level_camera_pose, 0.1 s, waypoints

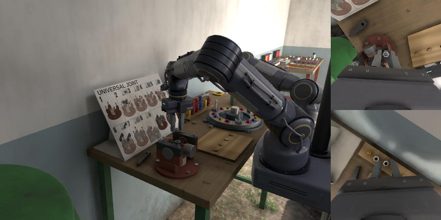R 21 481 1406, -47 88 -2, -5 0 100, 26. L 47 394 902, 0 100 0, 87 0 49, 24. Base. Camera 1375, 0 34 94, 100 -1 0
R505620602453588498495500600026 L512598475500600500587500549024 B500500500

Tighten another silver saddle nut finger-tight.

L512598475501600500551500586024
